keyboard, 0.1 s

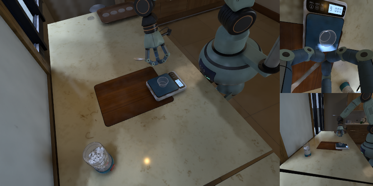R 50 513 559, 21 92 -32, 4 -34 -94, 6, tips 0 -12 132, 9 4 132, -10 6 132. Camera 659, -6 79 60, 100 8 0

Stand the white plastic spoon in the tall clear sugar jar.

> a9 r15 s13 k3 e3 l2 x3
